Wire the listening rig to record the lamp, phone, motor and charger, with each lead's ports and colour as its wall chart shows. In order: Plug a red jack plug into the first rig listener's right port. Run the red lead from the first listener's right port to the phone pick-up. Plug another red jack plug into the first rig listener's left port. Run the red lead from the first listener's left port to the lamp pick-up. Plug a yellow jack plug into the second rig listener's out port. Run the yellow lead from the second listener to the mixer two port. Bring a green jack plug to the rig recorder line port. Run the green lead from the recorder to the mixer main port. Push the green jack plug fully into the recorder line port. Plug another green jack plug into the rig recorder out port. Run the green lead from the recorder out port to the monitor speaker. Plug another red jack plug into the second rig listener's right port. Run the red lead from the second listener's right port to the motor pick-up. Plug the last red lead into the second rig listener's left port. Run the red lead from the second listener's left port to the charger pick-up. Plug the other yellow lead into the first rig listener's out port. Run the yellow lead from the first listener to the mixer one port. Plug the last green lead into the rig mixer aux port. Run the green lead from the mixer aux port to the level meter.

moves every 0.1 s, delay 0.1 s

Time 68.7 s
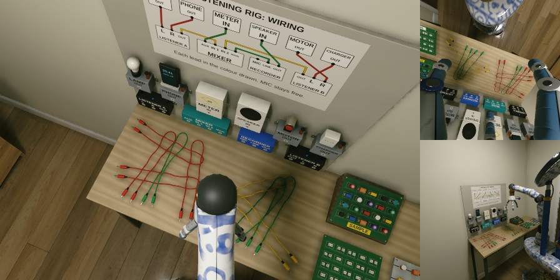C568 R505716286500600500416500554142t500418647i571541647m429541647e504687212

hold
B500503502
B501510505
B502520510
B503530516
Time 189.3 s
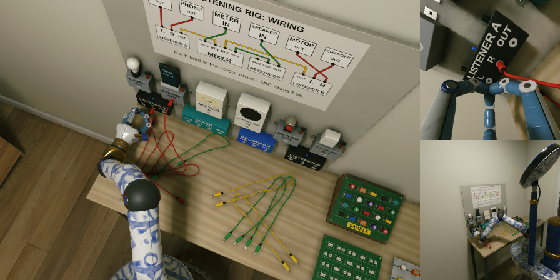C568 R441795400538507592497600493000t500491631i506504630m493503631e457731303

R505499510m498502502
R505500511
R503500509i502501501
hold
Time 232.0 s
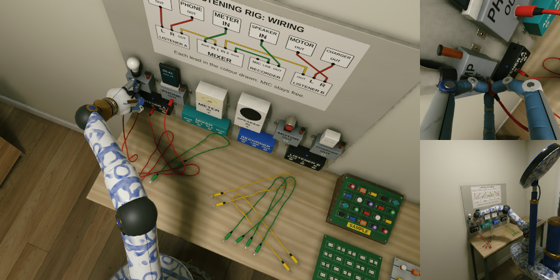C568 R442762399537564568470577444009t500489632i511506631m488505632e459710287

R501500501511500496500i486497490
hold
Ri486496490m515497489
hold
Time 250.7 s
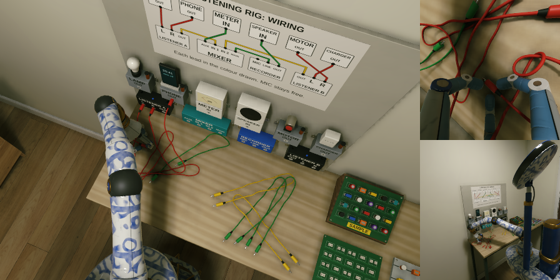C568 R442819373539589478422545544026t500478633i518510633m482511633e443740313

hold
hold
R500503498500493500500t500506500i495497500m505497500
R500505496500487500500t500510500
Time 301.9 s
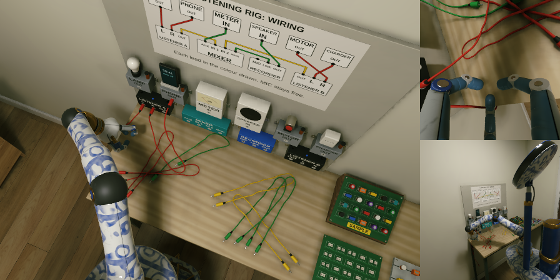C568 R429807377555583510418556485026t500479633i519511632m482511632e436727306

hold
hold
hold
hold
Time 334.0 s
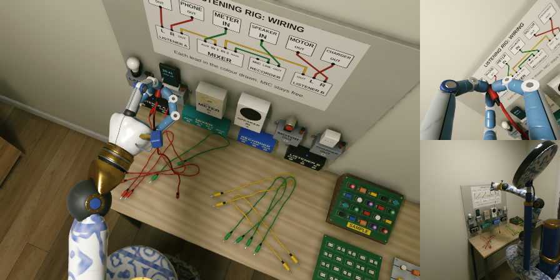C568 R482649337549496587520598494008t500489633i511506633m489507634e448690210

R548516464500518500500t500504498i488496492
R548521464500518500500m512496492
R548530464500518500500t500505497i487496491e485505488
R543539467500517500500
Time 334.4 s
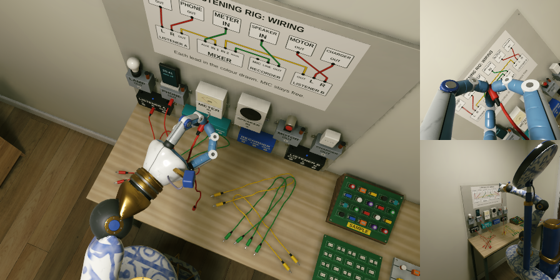C568 R504656320569496572518598489008t500489633i511506633m489507634e443692203

R518544484500508501500t500504498i488496492
R492546502499500501500
R478539510498497502500
R473532511498497503500
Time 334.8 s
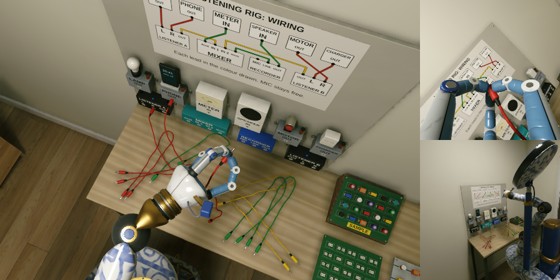C568 R513674312577496563516598487008t500490633i511506633m489507634e435695198

R468533512498497505500t500503498m511496493e507502494
R462537515497497506500e513501495
R459540516496496508500i489497492
R457541516495495509500t500503499
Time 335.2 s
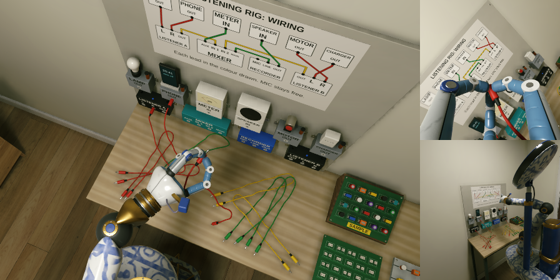C568 R498690318575502566511598485008t500490633i511506633m489507634e437696196

R456542516495494510500
R457541516495494510500
R457541517494494511500
R457542518494493512500
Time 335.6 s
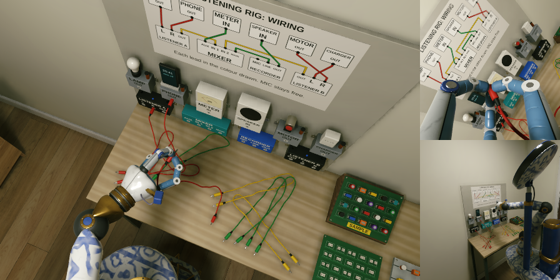C568 R479708325568516571499598479008t500490633i511506633m489507634e438695198

R460543521494493512500
R463543524494493512500t500502499i489497493m510497494
R467543530494493512500
R472542534494492512500i490497494
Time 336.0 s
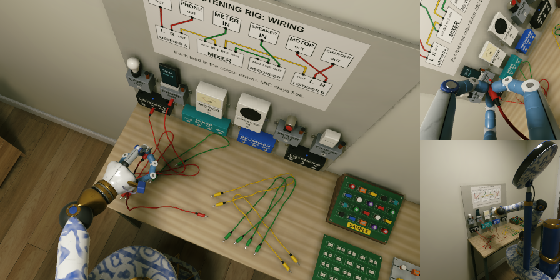C568 R461728334557533575485594471008t500490633i511506633m489507634e441691208

R478542538494492512500
R482542542494493512500
R484541545494493512500
R485541546495492511500
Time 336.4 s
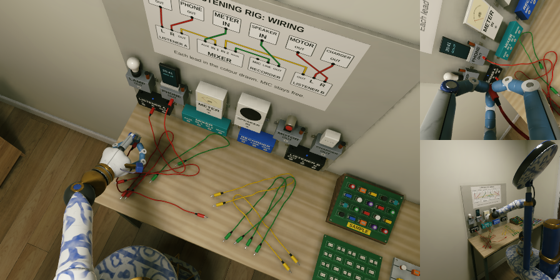C568 R450747350543548577472588461008t500490633i511506633m489507634e443687229

R487540545496493511500
R487540545496493510500
R488542546496493509500m509497495
R490542545496494509500
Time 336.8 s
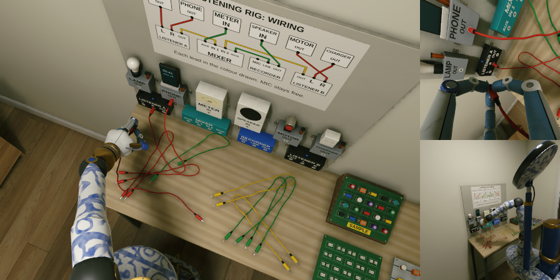C568 R442766370527560576463579451008t500490633i511506633m489507634e446689254

R493540541497495508500
R497536536499496506500
R500530528500497504500
R503524522500498503500i491497495
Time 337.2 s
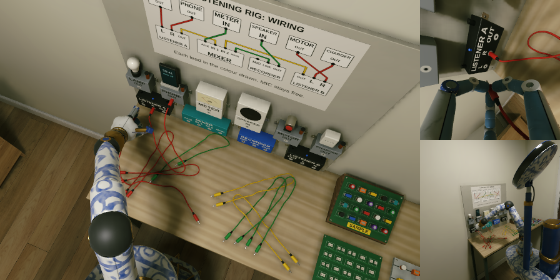C568 R438784388514566574458571444008t500490633i511506633m489507634e449697277

R505520517500499502500
R506516512m508497495
R504508506t500501499i492498496m507497496
R502502502i493498496
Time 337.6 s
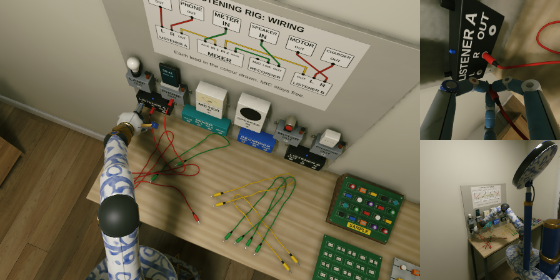C568 R439794395511567573457570443008t500490633i511506633m489507634e450704286

Ri494498496m506498496
Ri493498496m507498496
R501499500i492497494m508497495
Rt500502498i490497494
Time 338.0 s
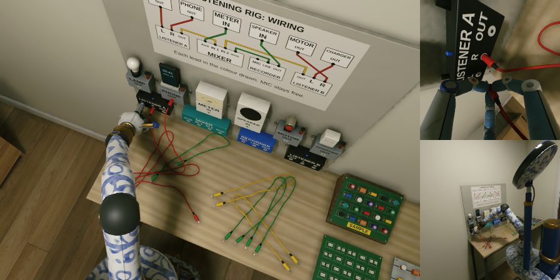C568 R440795396511567573457570443008t500489633i511506633m489507634e450704287

R501499500
R501498500t500503498i490497493m509497494
Rt500504498i489496493m510496494
Ri489496492m511496493
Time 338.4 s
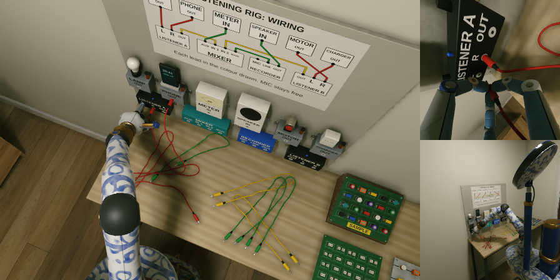C568 R440794396511567574457570443008t500489633i511506633m489507634e450704287

R500500500i488496492
Ri489496493
R501501501503500498500i490497494m510496494
R501502502508501494500
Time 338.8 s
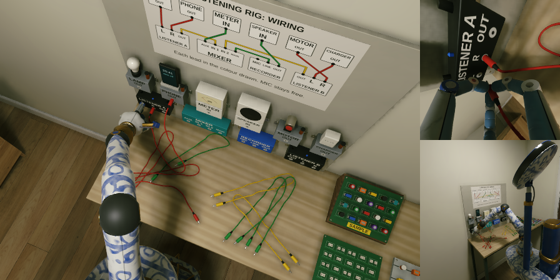C568 R440794396511567574457570443008t500489633i511506633m489507634e450704287

R500503504512501491500
R499502505514501491500i489497493m511496494e496509511
R499503505515502491500t500505497i488496492m512496493
R499503505515502491500
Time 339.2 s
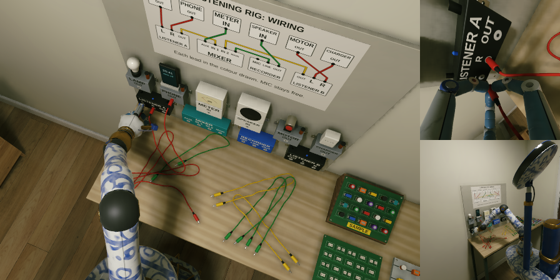C568 R441795398519553583465582455008t500489633i511506633m489507634e449707290

R500502505512501493500
R501501504
Rt500503498i489497493m510497494
Rt500502499i491498494m508497495
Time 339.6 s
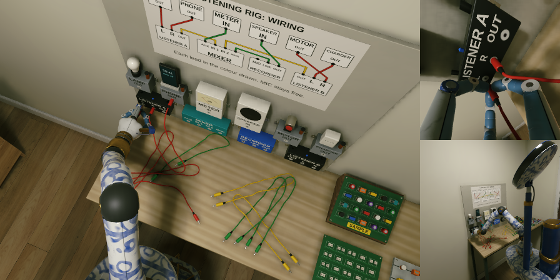C568 R441795400525537590473591470007t500490633i511506633m489507634e448711295

Ri491498495
hold
hold
R501500502
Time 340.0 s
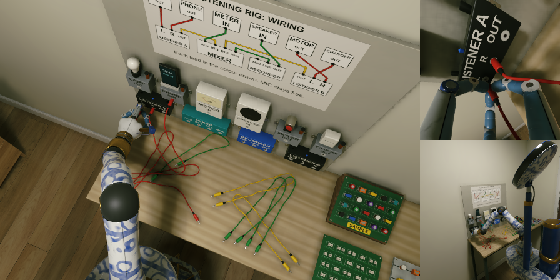C568 R441795400525537590473591470008t500489633i511506633m489507634e448711295

R501500503
R501499503t500504497i493496496m508495495
R501499503
R502499503
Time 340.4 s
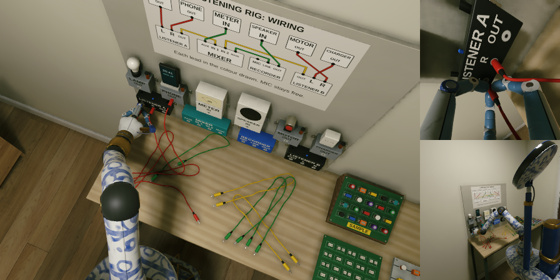C568 R441795401525537590473591470008t500489633i511506633m489506634e448712295

hold
R501499501i493497496m507496495
Rm508496495
hold
